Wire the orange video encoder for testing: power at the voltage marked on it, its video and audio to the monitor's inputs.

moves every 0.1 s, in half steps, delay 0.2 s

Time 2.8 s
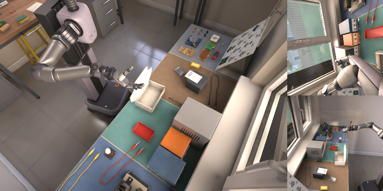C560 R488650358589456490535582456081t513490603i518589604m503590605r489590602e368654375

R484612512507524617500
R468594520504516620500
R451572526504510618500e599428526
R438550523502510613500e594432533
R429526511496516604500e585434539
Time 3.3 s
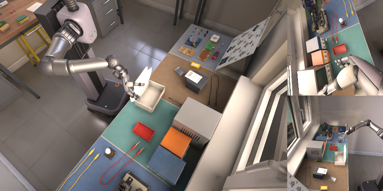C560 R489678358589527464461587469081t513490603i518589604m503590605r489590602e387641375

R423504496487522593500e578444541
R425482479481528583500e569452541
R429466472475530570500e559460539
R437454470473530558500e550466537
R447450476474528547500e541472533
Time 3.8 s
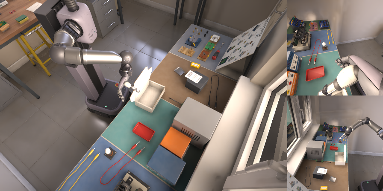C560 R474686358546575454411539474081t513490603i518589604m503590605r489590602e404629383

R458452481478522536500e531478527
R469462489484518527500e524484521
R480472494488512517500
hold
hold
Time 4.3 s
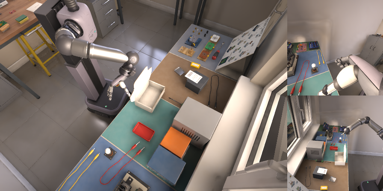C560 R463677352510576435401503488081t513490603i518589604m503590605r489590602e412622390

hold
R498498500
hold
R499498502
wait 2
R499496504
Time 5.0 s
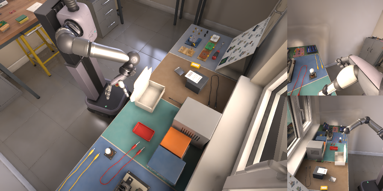C560 R462676352507574433400500490081t513490603i518589604m503590605r489590602e413622390

R498496507
hold
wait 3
B501500500
B506501502
R500498502 B515504506
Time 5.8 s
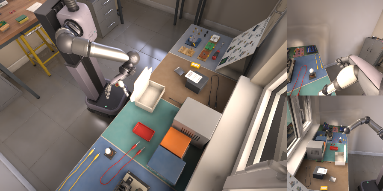C560 R461675352507574434400500490081t513490603i518589604m503590605r489590602e413622390

B525506510
B534508514
B542510517
B549513519
B555515522
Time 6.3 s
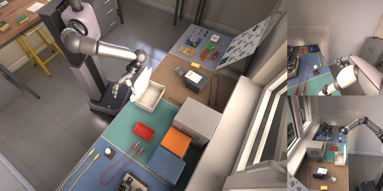C560 R474675354509574434401500488081t513490603i518589604m503590605r489590602e425622390

B561516524
B565517526
B567517527
B568518528
B569518527
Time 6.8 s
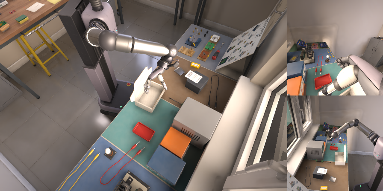C560 R516675360514574435402500480081t513490603i518589604m503590605r489590602e463622392

B568517527
B565516526
B560516525
B555515522
B549513520
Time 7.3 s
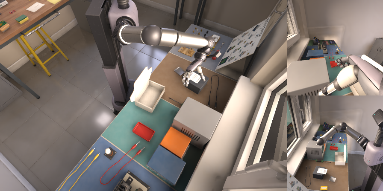C560 R570676373521574437405500469081t513490603i518589604m503590605r489590602e517622401

B542510517
B534508513
B525506510
B516504506
hold
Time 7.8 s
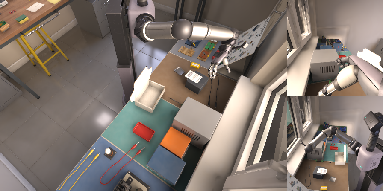C560 R599676383524574438407500463081t513490603i518589604m503590605r489590602e540622406

hold
hold
Rm500499500 B501500500
Ri498500500m500487500r500493501
Ri497500500m500460488r500468497
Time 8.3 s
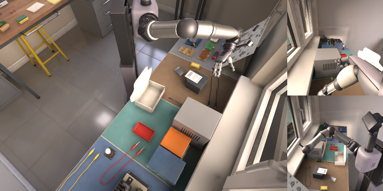C560 R603675385525574438407500462081t513490603i518589604m503590605r489590602e545622407

Ri496500500m501454471r501447475
Ri497500500m502466461r502456458
Rm502486470r501478462
hold
hold
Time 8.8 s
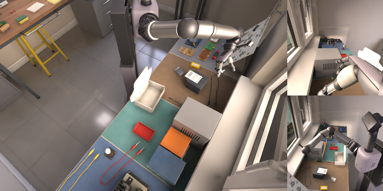C560 R604675385525574438407500462063t513490603i514589604m504541578r491537579e546622408

Rr501500496
R500512500t500508501i500493501r500501496e505500505
R503536497502502500500t500511498i499488495r500501497e516502515
R506566492504506501500t500512494i500488492e531508526
R512592489506510501500t500512487i500491487e541528523
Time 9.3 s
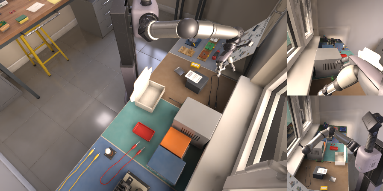C560 R604676385525574438407500462058t513491604i513586605m506537563r492533557e546622408

R511612487508512500500t500511489i500492490
R513624487510516500500t500511492i500490494
R511630487512518499500t500510497i501490498
R510630489515518501500t501506499i501495499
R506630492514520499500i501495500
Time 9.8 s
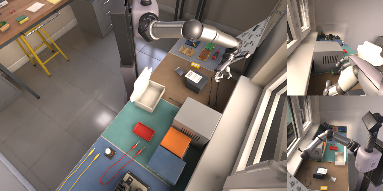C560 R606694383521577440405501469028t513512592i513567592m506537563r491534555e553628412

R507630494514520499500i500495500
R505630495514520499500i500496500
R503626495514520499500t500502500
R501616498512516497500t500504500
R500598500t500504499i501495499m500500499
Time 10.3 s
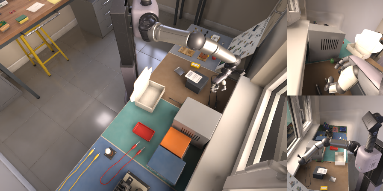C560 R608721381512583445402503483017t514518591i514557592m506537563r491534555e562648415

R498570500t500502500i500499500
R498538500501502498500t500504499i500496499r500500499
Rt500500501i499502500r501500500
Rr500500501
R499498502500500500500t500499500m500500501r500500501
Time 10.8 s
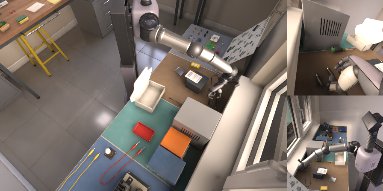C560 R608740380509585449401505490010t514523590i515554591m506537562r491534555e564667420

R499498502
hold
hold
R485506499500504500500
R474514496500508498500
R468528495500510498500
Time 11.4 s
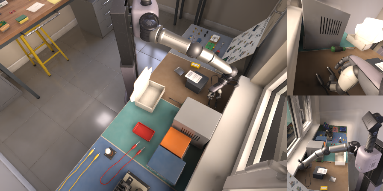C560 R608740380509586449401505490012t514522590i514556591m506537563r492534556e564667421

R472538496500510498500
R481544498
R490542500
R494534501500502500500
R497526503
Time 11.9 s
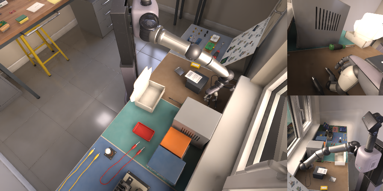C560 R603747379507585449400506496012t514522590i514556591m506537563r492534556e563669419

hold
R499506502
hold
hold
hold
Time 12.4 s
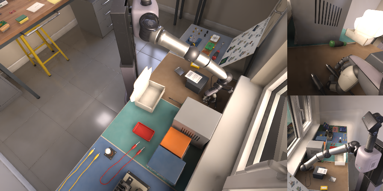C560 R603751379507586449400506497012t514522590i514556591m506537563r492534556e563676422

hold
hold
R500498500i500501500
Ri500501501
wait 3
R498502500
hold
R498504500
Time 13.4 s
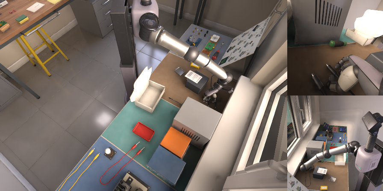C560 R603751379507586449400506497012t514522590i514557592m506537563r492534556e563677423

hold
hold
hold
hold
Rt500505500i500496500
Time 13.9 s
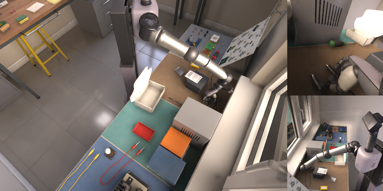C560 R603751379506586449400506497012t514522590i515557591m506537563r492534556e563678423

hold
Ri500496500
Ri500496501
Ri500496501
Rt500501500i500496501
Rt500500499i500499499m500500499r500500499
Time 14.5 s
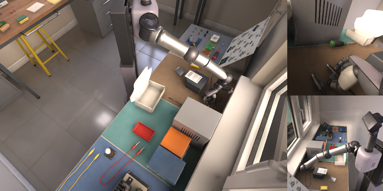C560 R603752379506586449400506497005t514527590i515551591m506537563r492534556e563678423

Rt501504497i501496497m500500497r500500498
Rt502509495i502493496r500500497
Ri501493497m500500497
R499486502502500500500t501509497i501491497m500500497r500500498
R494462501504500501500t501508498i501492497r500500498
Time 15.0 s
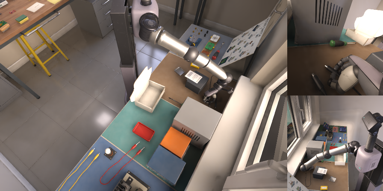C560 R603752379507586449400506497001t514529588i516549590m506537560r492534553e563678423

R492428500512500499500t501506498i501493497m500500497r500500498
R488396501523500494500i501494497r500500498
R486376503532496486500m500500497r500500498
R487368505536490479500t502508497i502492496r500500498
R489372505536484471500t502509496i502491495m500500498r500501498
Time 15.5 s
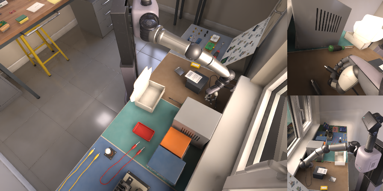C560 R602738379509590458400508497001t514529589i515548591m506537555r492534550e560659411

R493380504533480467500m500501498r500501498
R494386501529478464500t502510496i501490494
R496392501524476463500r500501499
R498396500519474460500
R498400500517474459500
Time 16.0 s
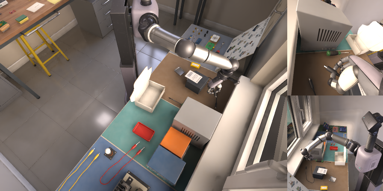C560 R601714379533593481406531489001t514529589i516548591m506538553r492535548e541640395

R500402500513474458500
R500404498509474459500t502509496i501491495
R501406498504474458500t502508497i501492496
R501406498500474457500t502504499i501495498r500501499
R501406498496474458500
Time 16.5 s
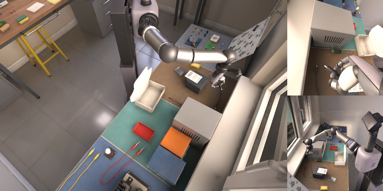C560 R602696379558582496420555478001t514529590i515548591m506538553r492536547e525638387

R503406497492474459500
R504406499486474458500
R504408499482474459500
R503408497478476460500
R503410497475478463500
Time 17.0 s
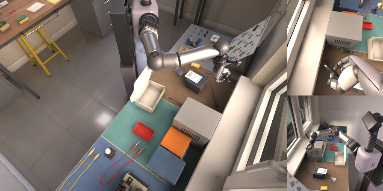C560 R604675379580559507448575461002t515529590i516548591m506538553r492537546e509647381

R503410497471478464500
R503412497467480467500t501506497i501493496
R503412497465482467500t501505498i501494497
R503412497462484470500i501495497
R502414500461484472500
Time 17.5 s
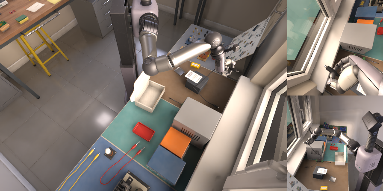C560 R605659378590541510472576442002t515529590i515548591m506538553r492537546e505653380

R502414500459486473500
R500416500457486475500
R500414500455488476500
R499414502456490478500
R497414503454492480500
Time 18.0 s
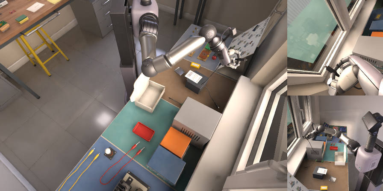C560 R605639377596525511494558419002t515529590i515548591m506538553r492537546e503656380

R493414504454494480500
R488412503453494483500
R484412504453496483500
R479412505451498485500
R469412507451500485500
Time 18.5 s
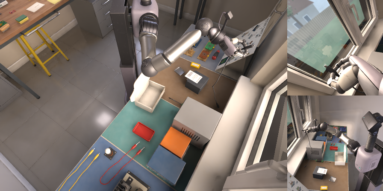C560 R604624377598516510504533406002t515529590i515548591m506538553r492537546e503656380

R457408510451502485500
R440414514454504486500
R422420517458506487500e482516500
R415438516467506489500t501506498i501494497e469516501
R421460515t501507497i501493496e467518502
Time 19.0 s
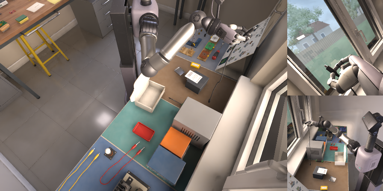C560 R594604378600507505505497400002t515529590i515548591m506538553r492537546e502657380

R439478512489504496500t501506498i501494497e476516502
Rt502504498i501495497
R485496506
hold
hold
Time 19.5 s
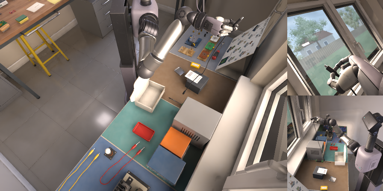C560 R583599380600504502502487401002t515528590i515548591m506538553r492537546e498659380

hold
hold
hold
R501498504
R503498505
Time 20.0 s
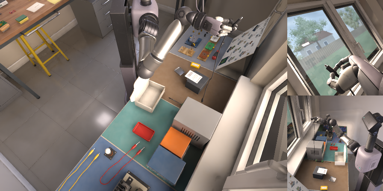C560 R583599380600504501502487401002t515528590i515548591m506538553r492537546e497660381

hold
hold
hold
hold
hold
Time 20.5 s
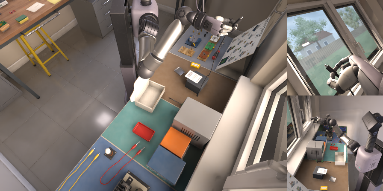C560 R583599380600504502502487401003t515528590i515548591m506538553r492537546e498659380

hold
hold
hold
R501498504
R503498505t500505499 B499499499
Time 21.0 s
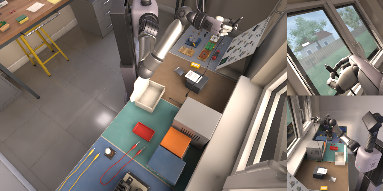C560 R583599380600504502502487401003t515528590i515548591m506538553r492537546e498659380

R506498509500498500500 B498498498
R509500512 B498498497
R514500515 B498497496
R519498520500498500500 B497496495
R522498524500496500500 B496496494
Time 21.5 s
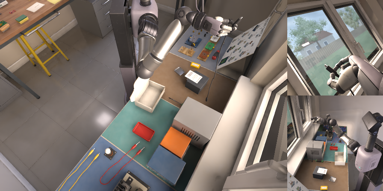C560 R583599380600504502502487401003t514528591i515548591m506538553r492537546e497659380

R523498525 B496495493
R526498531500496500500 B496494492
R531498534500496500500 B495493491
R535500535500494500500 B494493491
R538498538500494500500 B494493490
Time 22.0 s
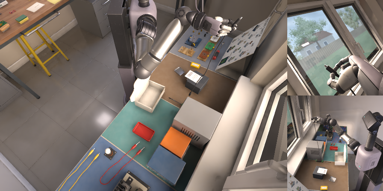C560 R582599380600504501502487401003t514528591i515548591m506538553r492537546e494656377

R539498542500494500500 B494492489
R544498545500494500500 B493491488
R546500547500494500500 B492491487
R548498548500492500500 B492490486
R550498554500492500500 B492490486
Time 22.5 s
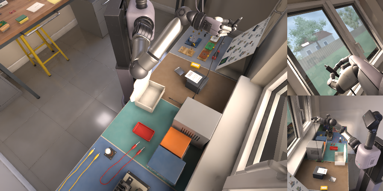C560 R582599379600504501502488401003t514528591i515548591m506538553r492537546e489649372

R555498557500492500500 B491489485
R557500558500492500500 B491489485
R558498560498492500500 B491488484
R560498562498492500500 B490488484
R562498563500490500500 B490487483
